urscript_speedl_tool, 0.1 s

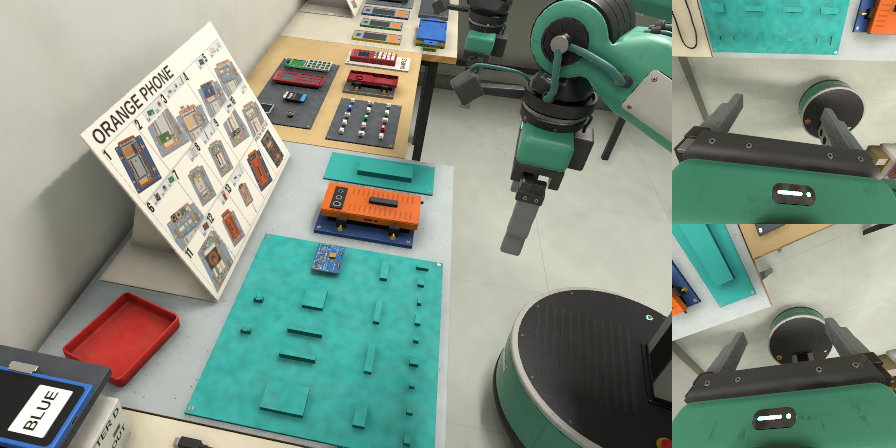R 291 445 965, 0 100 0, 34 0 94, 110. L 231 366 473, 0 100 0, 34 0 94, 110. Base. Camera 1406, 4 64 77, 100 -6 0

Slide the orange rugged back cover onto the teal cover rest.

speedl(in_tool([0.011, -0.011, 0.007, 0.00, 0.00, 0.00]), a=5) # right
rq_move(0) # right
speedl(in_tool([0.012, -0.012, 0.011, 0.00, 0.00, 0.00]), a=5) # left
rq_move(0) # left
set_base([0.147, 0.148, 0.00])
